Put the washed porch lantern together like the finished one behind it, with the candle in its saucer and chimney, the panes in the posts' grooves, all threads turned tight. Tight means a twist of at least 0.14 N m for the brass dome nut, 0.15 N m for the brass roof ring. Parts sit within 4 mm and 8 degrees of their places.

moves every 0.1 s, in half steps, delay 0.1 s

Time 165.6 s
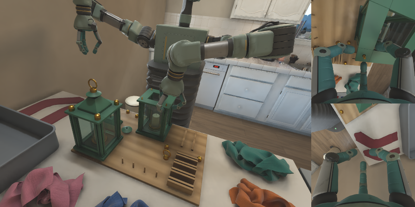C530 R423542437500600500402500478034t500475646i522513646m478513646e402496503 L519583387493598517459482589055t500541642i529485635m471485636e592508373

Lt500496496i501498501
Lt500496496
hold
hold
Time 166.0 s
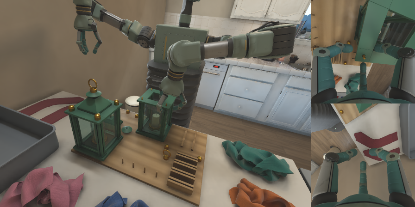C530 R423542437500600500402500478034t500475646i522513646m478513646e402496503 L519583387493598517459482589056t500536638i531482638m469482637e592508373

Lt500499499
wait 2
L501474501
L499448504t500498498i497502495m504502495
L485422519500498500500t500488496i490506495m510506496
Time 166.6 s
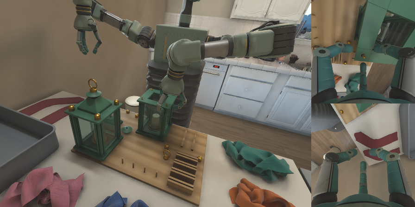C530 R423542437500600500402500478034t500475646i522513646m478513646e402496503 L519579387493598517459482589054t500535636i530483636m470483636e592506373

L472418537500490500500i490506496m510506496
L458442551500466494500i492504499m508504499
L450474560500440492500
L439504572500422489500t500498500i498501500m502501500e418490509
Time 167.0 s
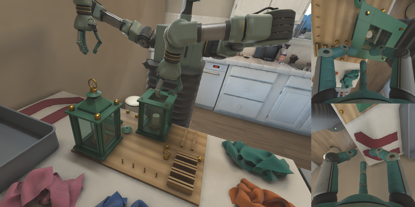C530 R423542437500600500402500478034t500475646i522513646m478513646e402496503 L512569395492599515443483580031t500524633i520488633m480488633e585499375

L429518584498418490500t500499500
L421526593497418489500t500499500
L418526596495418490500
L418526596494418489500
